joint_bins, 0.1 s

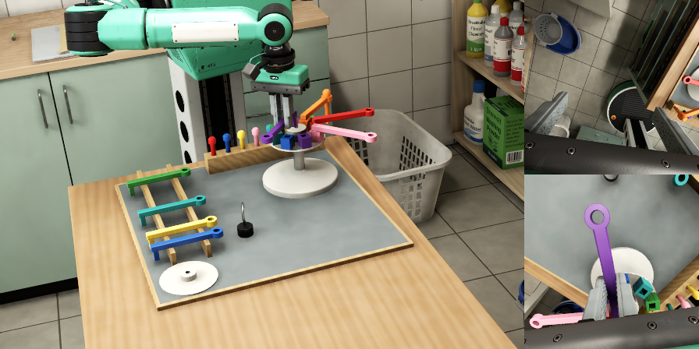R joints 105 30 -99 92 -77 88 -67, 616 -115 1054, 0 0 -100, -79 -62 0, 13. L joints 131 52 -108 91 -65 104 -142, 568 348 1238, 0 0 -100, 0 -100 0, 110. Torso joints 626. Base. Camera 2109 -820 1794, -81 35 -46, 44 89 -9

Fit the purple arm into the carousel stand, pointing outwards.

126 121 130 120 127 128 89 0 128 128 128 127 128 128 128 255 127 128 128 128
